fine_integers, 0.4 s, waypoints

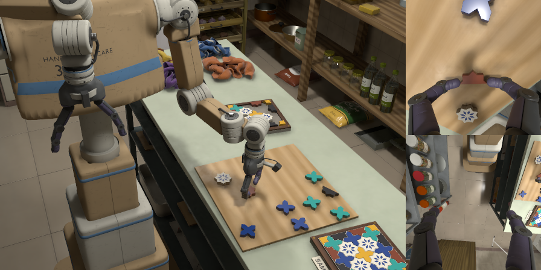R 401 -83 1239, 0 0 -100, 0 100 0, 126, tips 0 -74 146, 0 74 147. L 305 401 830, 0 0 -100, 62 -79 0, 45, tips 0 31 130, 0 -30 130. Base. Camera 1271 -207 1843, -74 34 -58, 41 91 0
40121,-8331,123878,-4,-31400,43,12610,0,-7439,14612,0,7364,14674,30529,40116,82965,-29694,-10241,24,4528,0,3149,12984,0,-3039,13049,0,0,0

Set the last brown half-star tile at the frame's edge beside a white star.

40107,-8346,123858,-1,-31398,43,12610,0,-7437,14613,0,7361,14675,30616,40139,82361,-29719,-10245,-34,4509,0,3106,12984,0,-3045,12999,-1,9,-4
